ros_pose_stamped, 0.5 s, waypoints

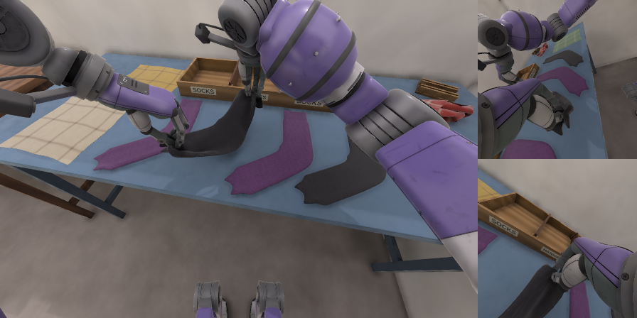R 618 -30 118, 0 0 -100, 96 -28 0, 0, tips 15 44 122, 21 58 126, 4 55 124, -12 52 122. L 425 144 122, 0 0 -100, -32 95 0, 0, tips 17 -46 121, 22 -59 125, 4 -54 123, -12 -54 122. Base. Head 0 54. Camera 196 0 373, 59 0 -81, 0 -100 0
right_pose: {position: {x: 0.6178, y: -0.0296, z: 0.1180}, orientation: {x: 0.801, y: 0.598, z: -0.001, w: 0.001}}
right_gripper: {position: 0.0000}
right_thumb: {thumb_x: 0.0154, thumb_y: 0.0437, thumb_z: 0.1223}
right_index: {index_x: 0.0207, index_y: 0.0576, index_z: 0.1256}
right_middle: {middle_x: 0.0039, middle_y: 0.0554, middle_z: 0.1244}
right_ring: {ring_x: -0.0124, ring_y: 0.0523, ring_z: 0.1217}
left_pose: {position: {x: 0.4252, y: 0.1444, z: 0.1221}, orientation: {x: 0.160, y: -0.987, z: 0.000, w: 0.000}}
left_gripper: {position: 0.0000}
left_thumb: {thumb_x: 0.0175, thumb_y: -0.0463, thumb_z: 0.1213}
left_index: {index_x: 0.0223, index_y: -0.0592, index_z: 0.1248}
left_middle: {middle_x: 0.0043, middle_y: -0.0543, middle_z: 0.1234}
left_ring: {ring_x: -0.0121, ring_y: -0.0538, ring_z: 0.1217}
base: {forward: 0.0000, left: 0.0000, turn_left: 0.000}
head: {pan: -0.001, tilt: 0.943}

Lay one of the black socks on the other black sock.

right_pose: {position: {x: 0.6163, y: -0.0398, z: 0.1490}, orientation: {x: 0.801, y: 0.599, z: -0.001, w: 0.002}}
right_thumb: {thumb_x: 0.0183, thumb_y: 0.0650, thumb_z: 0.1120}
right_index: {index_x: 0.0199, index_y: 0.0412, index_z: 0.1191}
right_middle: {middle_x: 0.0047, middle_y: 0.0501, middle_z: 0.1221}
left_pose: {position: {x: 0.4238, y: 0.1348, z: 0.1501}, orientation: {x: 0.160, y: -0.987, z: 0.000, w: 0.000}}
left_thumb: {thumb_x: 0.0185, thumb_y: -0.0634, thumb_z: 0.1129}
left_index: {index_x: 0.0200, index_y: -0.0448, index_z: 0.1193}
left_middle: {middle_x: 0.0045, middle_y: -0.0503, middle_z: 0.1215}
left_ring: {ring_x: -0.0121, ring_y: -0.0542, ring_z: 0.1217}
base: {forward: 0.0000, left: -0.0006, turn_left: 0.000}
head: {pan: -0.002, tilt: 0.942}
